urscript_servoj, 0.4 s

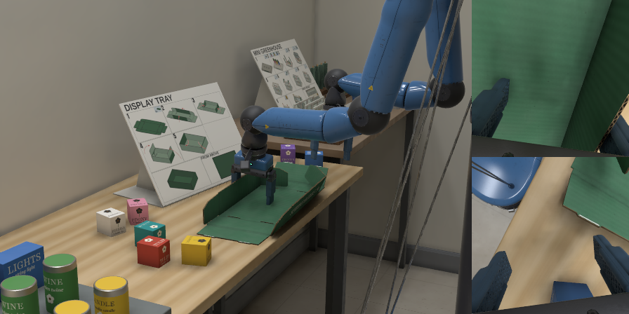R joints 9 -16 113 9 -97 50, 332 -222 67, 2 15 -99, 85 52 10, 94. L joints -15 9 78 9 -81 -84, 484 68 21, 7 -18 -98, 99 -13 9, 90. Torso joints 782. Base. Camera -61 1821 653, 31 -91 -27, -95 -32 0
servoj([0.1589, -0.2861, 1.9713, 0.1531, -1.6913, 0.8696]) # right
rq_move(0) # right
servoj([-0.2683, 0.1513, 1.3642, 0.1557, -1.4079, -1.4579]) # left
rq_move(11) # left
set_torso([0.782])
set_base([0.000, 0.000, 0.0000])

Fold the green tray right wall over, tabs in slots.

servoj([0.1544, -0.3145, 1.8080, 0.3752, -1.5200, 1.4682]) # right
servoj([-0.2676, 0.1313, 1.3408, 0.1599, -1.3272, -1.4735]) # left
set_torso([0.781])
set_base([0.000, 0.000, 0.0001])
